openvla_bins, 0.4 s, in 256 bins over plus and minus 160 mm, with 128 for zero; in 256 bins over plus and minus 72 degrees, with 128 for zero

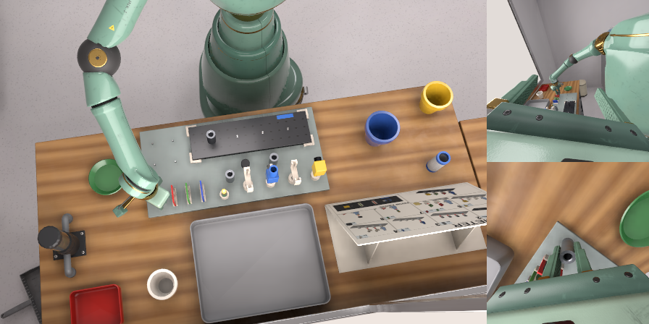R -248 102 1351, -1 29 96, -86 -49 14, 24. L 309 -411 1015, -95 31 -3, -25 -71 66, 110. Base. Camera 1367, 1 -30 -96

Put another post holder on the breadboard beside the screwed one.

131 120 109 128 127 126 1 128 128 128 128 128 128 255 128 128 128
